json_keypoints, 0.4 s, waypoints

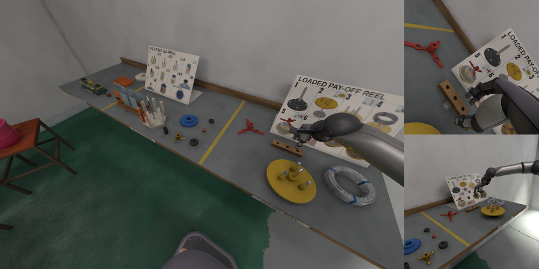R 600 -106 135, 0 0 -100, 99 11 0, 32, tips 13 17 106, 20 64 107, 5 60 106, -8 33 59. Base. Head 32 48. Camera 118 40 549, 57 35 -74, 52 -85 0
{"arm": {"points": [599.8, -105.2, 255.2, 574.1, -108.6, 135.2, 625.9, -102.7, 135.2], "thumb": [12.5, 17.3, 105.6], "index": [20.1, 63.6, 107.1], "middle": [5.0, 60.3, 106.0], "ring": [-8.1, 33.0, 58.9]}, "base": [0.0, 0.0, 0.000], "head": [0.551, 0.836]}

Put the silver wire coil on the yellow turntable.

{"arm": {"points": [599.9, -105.2, 255.1, 550.0, -111.3, 135.1, 650.0, -100.0, 135.2], "thumb": [12.5, -10.4, 103.1], "index": [17.3, 88.8, 104.3], "middle": [2.9, 89.4, 105.3], "ring": [-10.8, 87.5, 102.7]}, "base": [0.1, 0.0, 0.000]}
